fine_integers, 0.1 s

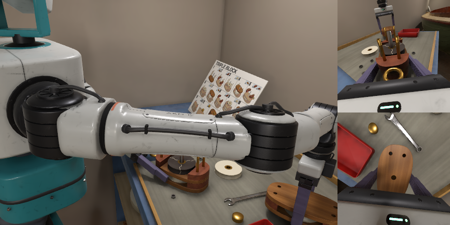R 569 -422 52, 0 0 -100, 96 27 0, 99. L 438 -59 34, 25 -92 -31, -96 -26 0, 98. Base. Camera -59 -652 552, 58 72 -38, 79 -62 1
56913,-42174,5223,-19004,-24986,51,9935,43789,-5931,3363,16594,-12707,12084,9794,0,0,0

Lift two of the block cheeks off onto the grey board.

56972,-42097,3323,-18975,-25030,10,8952,43799,-5942,3359,16613,-12668,12070,8825,2,-2,-1
